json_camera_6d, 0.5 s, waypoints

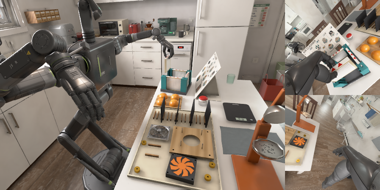R -169 43 556, 6 88 47, 78 26 -57, 96, tips 15 -12 123, 21 106 124, 4 106 125, -13 107 122, -28 104 102. L 213 -316 1462, 6 87 48, -90 -16 41, 10, tips 15 -33 124, 24 -58 125, 6 -58 125, -10 -42 56, -22 -41 52. Base. Camera 1452, -6 -88 -47
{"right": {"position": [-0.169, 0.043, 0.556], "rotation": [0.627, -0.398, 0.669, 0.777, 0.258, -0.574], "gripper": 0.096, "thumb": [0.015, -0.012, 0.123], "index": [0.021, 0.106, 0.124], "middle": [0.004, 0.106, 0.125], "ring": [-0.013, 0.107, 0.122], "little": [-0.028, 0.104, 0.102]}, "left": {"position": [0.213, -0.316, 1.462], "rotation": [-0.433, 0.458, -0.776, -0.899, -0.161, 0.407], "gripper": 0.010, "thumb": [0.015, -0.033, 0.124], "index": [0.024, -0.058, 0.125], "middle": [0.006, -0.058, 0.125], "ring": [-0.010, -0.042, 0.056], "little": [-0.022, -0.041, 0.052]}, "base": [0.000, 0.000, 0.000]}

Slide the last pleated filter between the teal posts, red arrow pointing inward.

{"right": {"position": [-0.169, 0.044, 0.556], "rotation": [0.627, -0.399, 0.669, 0.777, 0.259, -0.574], "gripper": 0.096, "thumb": [0.015, -0.012, 0.123], "index": [0.021, 0.106, 0.124], "middle": [0.004, 0.106, 0.125], "ring": [-0.013, 0.107, 0.122], "little": [-0.028, 0.104, 0.102]}, "left": {"position": [0.212, -0.303, 1.462], "rotation": [-0.462, 0.483, -0.744, -0.884, -0.178, 0.433], "gripper": 0.000, "thumb": [0.016, -0.044, 0.120], "index": [0.023, -0.054, 0.124], "middle": [0.006, -0.052, 0.123], "ring": [-0.010, -0.042, 0.056], "little": [-0.021, -0.040, 0.052]}, "base": [0.000, 0.000, 0.000]}
